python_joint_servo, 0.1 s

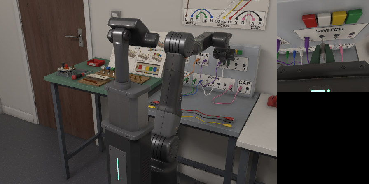R joints -7 25 64 1 47 -1, 717 14 204, 69 9 -72, 13 -99 0, 12. Torso joints 217. Base. Camera -795 -580 671, 71 59 -38, 63 -78 -2
arm.servo_j([-0.117, 0.437, 1.112, 0.014, 0.822, -0.024])
arm.gripper.move(0.012)
torso.move(0.217)
base.move(0.000, 0.000, 0.000)

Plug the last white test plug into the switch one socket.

arm.servo_j([-0.115, 0.441, 1.108, 0.021, 0.823, -0.035])
arm.gripper.move(0.000)
